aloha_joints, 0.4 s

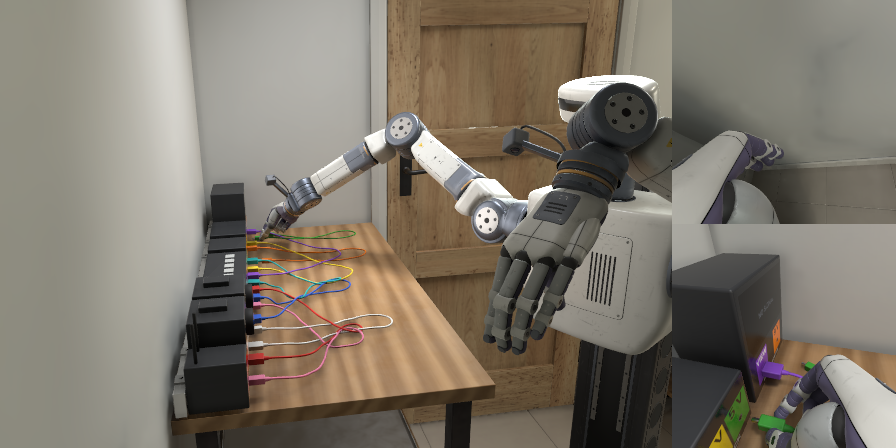R joints 12 121 -65 77 -107 29 -41, 263 -907 40, 50 -34 -80, -55 -83 1, 3, tips 15 33 124, 16 57 125, 7 45 63, -10 43 56, -22 42 51. L joints 111 35 -72 85 77 -98 47, 601 170 277, 0 0 -100, -100 0 0, 96, tips 15 12 123, 21 -106 124, 4 -106 125, -13 -107 122, -28 -104 102. Torso joints 540. Base. Camera 1104 463 551, -61 -74 -29, -77 64 -2
[1.946, 0.611, -1.251, 1.486, 1.335, -1.709, 0.823, 1.00, 0.015, 0.012, 0.123, 0.021, -0.106, 0.124, 0.004, -0.106, 0.125, -0.013, -0.107, 0.122, -0.028, -0.104, 0.102, 0.203, 2.105, -1.126, 1.339, -1.874, 0.505, -0.711, 0.03, 0.015, 0.033, 0.124, 0.016, 0.057, 0.125, 0.007, 0.045, 0.063, -0.010, 0.043, 0.056, -0.022, 0.042, 0.051, 0.540, 0.000, 0.000, 0.000]

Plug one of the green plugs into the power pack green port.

[1.946, 0.612, -1.251, 1.486, 1.335, -1.709, 0.823, 1.00, 0.015, 0.012, 0.123, 0.021, -0.106, 0.124, 0.004, -0.106, 0.125, -0.013, -0.107, 0.122, -0.028, -0.104, 0.102, 0.184, 2.077, -1.084, 1.296, -1.849, 0.525, -0.753, 0.00, 0.016, 0.042, 0.122, 0.017, 0.049, 0.122, 0.007, 0.045, 0.063, -0.010, 0.043, 0.056, -0.021, 0.041, 0.051, 0.540, 0.000, 0.000, 0.000]
